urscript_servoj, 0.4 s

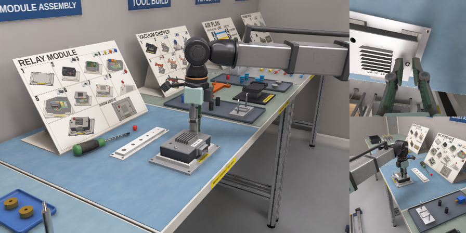R joints 58 94 122 122 0 -94 -162, 421 -597 63, 1 0 -100, -97 -24 -1, 17. Torso joints 611. Camera 1189 -180 446, -78 -50 -37, -53 85 -1
servoj([1.0161, 1.6406, 0.122, 0.122, 0.0047, -1.6378, -2.8256])
rq_move(209)
set_torso([0.611])

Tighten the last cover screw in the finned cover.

servoj([1.0141, 1.6385, 0.122, 0.122, -0.0045, -1.6426, -2.4422])
rq_move(233)
